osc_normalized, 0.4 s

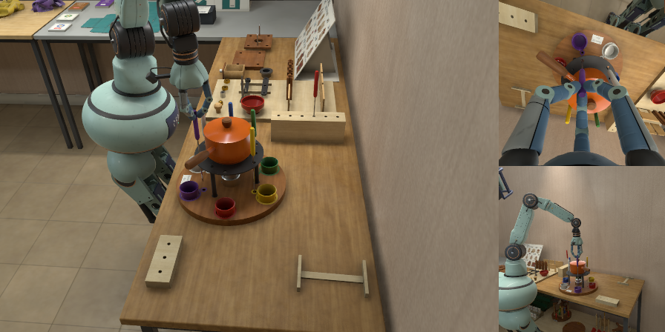R 245 -358 290, 1 1 -100, 26 96 1, 6, tips 0 -10 146, 10 5 146, -10 6 146. Base. Camera 494 -1322 882, -9 78 -62, 100 9 -3

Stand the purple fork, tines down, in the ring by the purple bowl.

[0.001, -0.003, -0.166, 0.000, 0.000, 0.000, 0.74, 0.000, 0.000, 0.000, 0.000, 0.000, 0.000, 0.000, 0.000, 0.000, 0.000, 0.000, 0.000]
